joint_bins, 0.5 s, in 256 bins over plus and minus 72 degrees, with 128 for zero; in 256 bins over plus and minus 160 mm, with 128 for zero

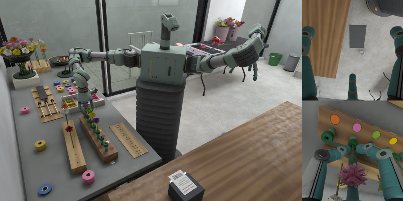R joints 81 88 -91 127 114 -99 34, 317 -430 134, 0 0 -100, 82 58 0, 12, tips 0 -13 147, 14 8 146, -12 7 147. L joints 119 28 46 124 11 120 64, 48 502 406, 0 0 -100, 0 -100 0, 142, tips 0 82 147, 71 -41 147, -71 -41 147. Torso joints 394. Base. Camera 1271 154 858, -85 -15 -51, -20 98 4

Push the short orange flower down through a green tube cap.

128 128 128 128 128 128 128 115 128 113 128 139 134 128 116 135 128 128 128 128 128 128 128 128 255 128 128 128 128 128 128 128 128 128 128 128 128 128
